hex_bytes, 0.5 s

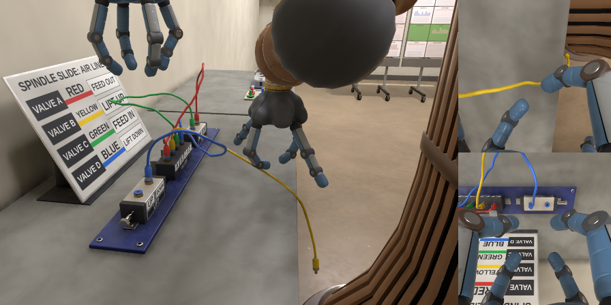R -170 96 688, 0 100 0, -81 0 -58, 70, tips 0 -44 179, 45 0 179, 0 45 179, -45 0 179. L 106 340 755, 0 100 -1, 82 1 58, 32, tips 0 26 162, 146 0 157, 0 -26 163, -143 0 160. Base. Camera 414, 0 38 93, 100 0 0

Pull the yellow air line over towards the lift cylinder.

800800800800800800A4C80080080080080080080080080080080080080A803A207EB8147E2D57800800800800800800800800800800800800800800800
